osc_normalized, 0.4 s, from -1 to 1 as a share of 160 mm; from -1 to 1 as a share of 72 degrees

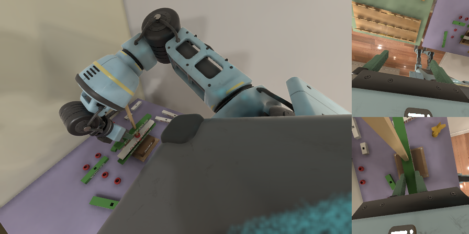R 472 -241 145, -1 -44 -90, -100 0 1, 24. L 372 344 548, 0 0 -100, 0 -100 0, 110. Base. Head -63 45. Camera 152 -72 551, 32 -63 -71, -89 -46 0

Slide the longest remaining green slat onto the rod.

[-0.001, 0.002, -0.165, 0.002, -0.005, 0.000, 0.79, 0.000, 0.000, 0.000, 0.000, 0.000, 0.000, -1.00, 0.000, 0.000, 0.000, 0.000, 0.000]
